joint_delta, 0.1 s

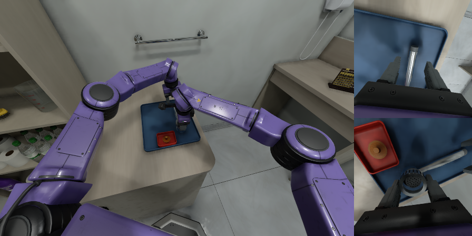R joints 94 -1 85 71 56 93 -66, 542 115 69, 24 9 -97, 90 35 26, 59. L joints 103 18 60 46 94 91 24, 677 194 63, 5 -8 -100, 49 -87 9, 57. Torso joints 630. Base. Head 16 48. Camera 126 21 565, 65 19 -74, 27 -96 0

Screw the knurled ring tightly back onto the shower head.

R487523498550463467551491 E500500
